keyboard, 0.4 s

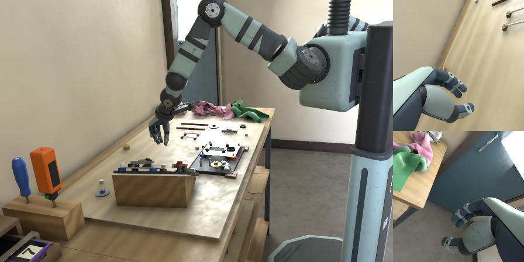R 491 326 1656, 0 100 0, -74 0 68, 27, tips 12 19 104, 20 60 106, 5 59 106, -8 34 55. L -148 452 1130, 4 100 -3, 69 -4 -72, 20, tips 13 -23 104, 20 -56 105, 5 -56 105, -8 -34 55. Base. Camera 527, -2 35 94, 100 6 0

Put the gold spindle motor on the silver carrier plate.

R> x1 L> a78 f7 w52 q14
